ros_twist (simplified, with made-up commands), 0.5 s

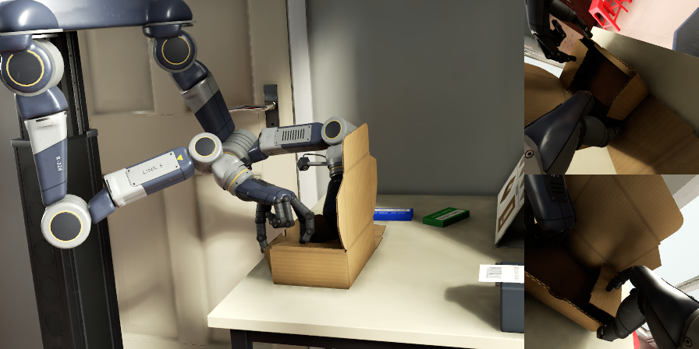R 470 12 81, 29 -11 -95, 95 19 27, 68, tips 10 -2 124, 24 73 126, 7 88 123, -10 40 67, -21 39 60. L 502 218 22, 26 16 -95, -5 99 15, 0, tips 17 -40 124, 21 -54 127, 3 -50 122, -10 -41 66, -22 -39 60. Base. Camera 1125 -1115 498, -52 83 -21, 85 51 -7

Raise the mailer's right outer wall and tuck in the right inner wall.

right_twist: {linear: {x: 0.000, y: 0.000, z: 0.000}, angular: {x: 0.00, y: 0.00, z: 0.00}}
right_gripper: {position: 0.036}
right_thumb: {thumb_x: 0.009, thumb_y: 0.023, thumb_z: -0.001}
right_index: {index_x: 0.000, index_y: 0.000, index_z: 0.000}
right_middle: {middle_x: 0.000, middle_y: 0.000, middle_z: 0.000}
right_ring: {ring_x: 0.000, ring_y: 0.000, ring_z: 0.000}
right_little: {little_x: 0.000, little_y: 0.000, little_z: 0.000}
left_twist: {linear: {x: 0.000, y: 0.000, z: 0.000}, angular: {x: 0.00, y: 0.00, z: 0.00}}
left_gripper: {position: 0.000}
left_thumb: {thumb_x: 0.000, thumb_y: 0.000, thumb_z: 0.000}
left_index: {index_x: 0.000, index_y: 0.000, index_z: 0.000}
left_middle: {middle_x: 0.000, middle_y: 0.000, middle_z: 0.000}
left_ring: {ring_x: 0.000, ring_y: 0.000, ring_z: 0.000}
left_little: {little_x: 0.000, little_y: 0.000, little_z: 0.000}
cmd_vel: {linear: {x: 0.000, y: 0.000}, angular: {z: 0.000}}
